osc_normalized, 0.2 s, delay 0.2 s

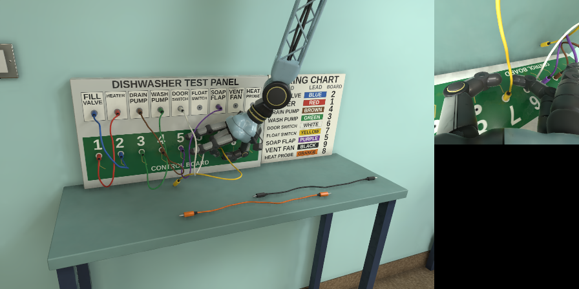R 795 11 78, 50 31 -81, 16 88 44, 15, tips 0 -21 158, 30 120 161, 0 17 160, -30 124 157. Camera 118 625 450, 70 -62 -34, -66 -75 3

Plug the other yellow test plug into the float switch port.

[-0.023, -0.009, 0.005, 0.009, -0.009, -0.031, 0.97, 0.000, 0.013, 0.001, 0.000, 0.000, 0.000, 0.000, -0.019, 0.000, 0.000, 0.000, 0.000]
